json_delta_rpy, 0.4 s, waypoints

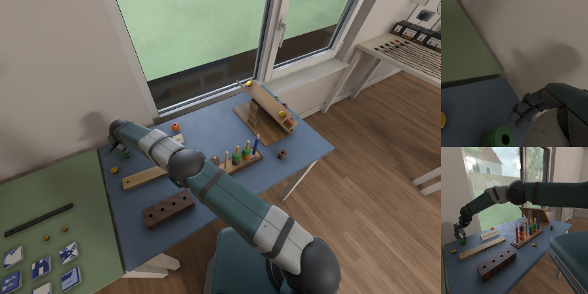R 436 701 827, 0 0 -100, 49 87 0, 52, tips 15 13 124, 24 80 125, 7 81 125. Base. Camera 12 183 1530, 58 8 -81, 13 -99 0

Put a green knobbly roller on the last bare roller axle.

{"arm": {"position": {"x": -0.7, "y": -0.7, "z": -12.1}, "rotation": {"roll": 0.0, "pitch": -0.1, "yaw": 0.0}, "thumb": {"thumb_x": -0.2, "thumb_y": 0.1, "thumb_z": 0.0}, "index": {"index_x": 0.0, "index_y": 0.2, "index_z": 0.0}, "middle": {"middle_x": -0.1, "middle_y": 0.5, "middle_z": 0.0}}, "base": {"forward": 0.1, "left": 0.0, "turn_left": 0.0}}
